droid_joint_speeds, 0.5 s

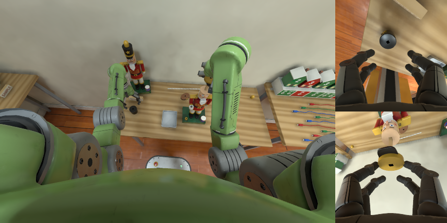R joints -14 -38 95 81 34 -135 -22, 503 -163 454, 56 -14 -82, 23 97 0, 53, tips 18 -34 147, 18 35 147, -18 21 144, -18 -21 144. L joints 14 5 57 23 46 -124 146, 493 286 128, -23 -12 -97, 45 -89 0, 73, tips 18 44 147, 18 -45 147, -18 -44 147, -18 44 146. Torso joints 783. Base. Camera 96 6 887, 43 3 -90, 8 -100 0

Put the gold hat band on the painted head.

[0.00, 0.01, 0.00, -0.01, 0.00, 0.01, 0.00, 0.70, 0.000, -0.007, 0.002, 0.000, 0.012, 0.004, 0.000, 0.011, 0.003, 0.000, -0.011, 0.003, 0.03, 0.11, -0.27, -0.01, -0.15, 0.25, -0.17, 0.42, 0.000, 0.000, 0.000, 0.000, 0.000, 0.000, 0.000, 0.000, 0.000, 0.000, 0.000, 0.000, 0.000, 0.000, 0.000, 0.000]
